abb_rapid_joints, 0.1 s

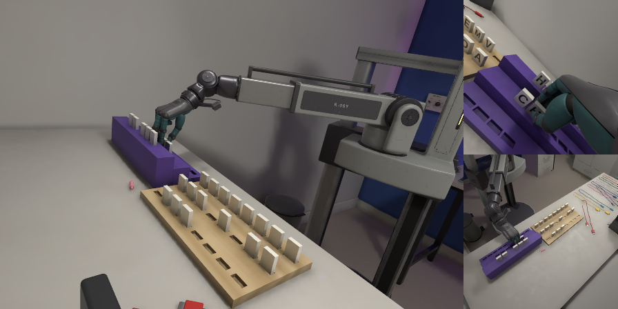R joints 55 89 152 38 -56 -58, 562 -534 907, 18 -7 -98, 97 -17 19, 12, tips 15 35 122, 24 63 123, 6 60 123, -8 28 65, -17 31 56. Torso joints 596. Base. Camera 1192 92 1200, -81 -49 -33, -56 81 17
MoveAbsJ [54.6,88.7,151.6,37.5,-55.5,-57.9], vmax, fine, tool0;
g_MoveTo 11.6;
Set_thumb [15.2,34.7,121.7];
Set_index [23.6,63.0,122.9];
Set_middle [6.0,59.6,123.4];
Set_ring [-8.2,28.4,64.9];
Set_little [-16.7,30.8,56.1];
Set_torso [596.2];
Set_base [0.0,0.0,0.0];

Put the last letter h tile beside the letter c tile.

MoveAbsJ [54.7,89.0,151.3,37.5,-55.7,-57.7], vmax, fine, tool0;
g_MoveTo 18.2;
Set_thumb [15.2,30.7,121.7];
Set_index [23.6,65.3,122.6];
Set_middle [6.0,63.6,123.4];
Set_ring [-8.2,28.4,67.9];
Set_little [-16.7,30.8,58.2];
